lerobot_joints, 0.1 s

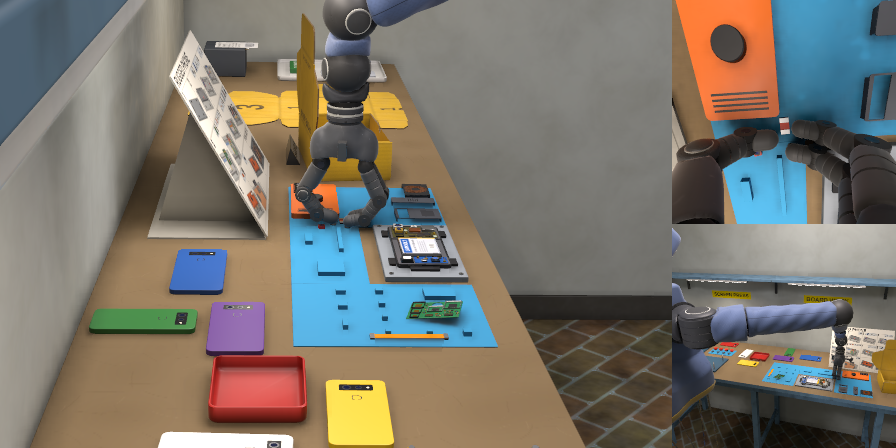R joints 93 43 -122 69 -62 12 -70, 883 -508 2, 0 0 -100, -99 -14 0, 11, tips 0 -18 158, 15 18 160, -15 13 159. Torso joints 744. Base. Camera 514 1229 622, 20 -92 -33, -97 -22 3
{"j1.pos": 92.9, "j2.pos": 43.3, "j3.pos": -122.0, "j4.pos": 69.2, "j5.pos": -62.3, "j6.pos": 12.2, "j7.pos": -69.7, "grip.pos": 7, "thumb_x.pos": 0.0, "thumb_y.pos": -18.0, "thumb_z.pos": 158.2, "index_x.pos": 15.2, "index_y.pos": 17.9, "index_z.pos": 160.1, "middle_x.pos": -15.2, "middle_y.pos": 12.8, "middle_z.pos": 158.5, "t1.pos": 744.5, "forward.pos": 0.0, "left.pos": 0.0, "turn_left.pos": 0.0}

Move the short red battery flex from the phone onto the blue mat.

{"j1.pos": 93.0, "j2.pos": 43.4, "j3.pos": -122.0, "j4.pos": 69.4, "j5.pos": -62.4, "j6.pos": 12.1, "j7.pos": -69.7, "grip.pos": 7, "thumb_x.pos": 0.0, "thumb_y.pos": -17.9, "thumb_z.pos": 158.3, "index_x.pos": 15.2, "index_y.pos": 19.9, "index_z.pos": 160.9, "middle_x.pos": -15.2, "middle_y.pos": 12.2, "middle_z.pos": 158.5, "t1.pos": 744.5, "forward.pos": 0.0, "left.pos": -0.1, "turn_left.pos": 0.0}
